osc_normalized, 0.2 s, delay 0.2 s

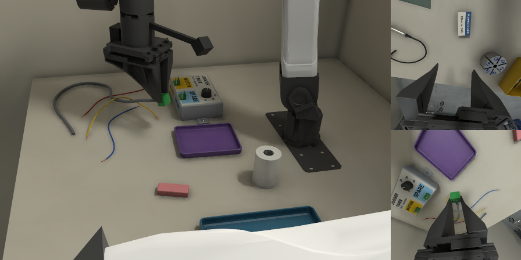R 309 -374 927, 0 1 -100, 62 78 1, 20. L 399 297 966, -3 1 -100, -2 100 1, 75. Camera 419 333 1310, -20 -82 -54, -97 22 3

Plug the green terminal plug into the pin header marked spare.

[-0.088, -0.110, -0.007, 0.002, 0.000, 0.340, 0.74, 0.000, 0.000, 0.000, 0.000, 0.000, 0.000, -1.00]
